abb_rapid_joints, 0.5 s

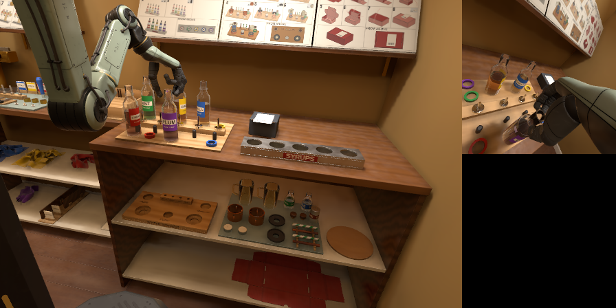R joints -41 1 128 -33 -103 43, 465 200 203, 4 -1 -100, 96 -29 4, 38, tips 20 27 149, 31 85 150, 8 85 150, -13 48 80. Torso joints 787. Base. Camera -76 -617 439, 66 60 -45, 69 -72 4
MoveAbsJ [-41.0,0.9,127.5,-33.3,-102.6,42.8], vmax, fine, tool0;
g_MoveTo 38.3;
Set_thumb [19.6,27.4,148.5];
Set_index [30.8,84.5,149.9];
Set_middle [8.1,85.1,149.7];
Set_ring [-13.3,48.2,79.8];
Set_torso [787.2];
Set_base [0.0,0.0,0.0];

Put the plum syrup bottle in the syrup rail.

g_MoveTo 21.3;
Set_thumb [19.7,35.1,148.5];
Set_index [30.8,74.7,149.9];
Set_middle [8.1,75.3,149.7];
Set_ring [-13.6,48.3,79.7];
Set_base [0.2,0.0,0.0];
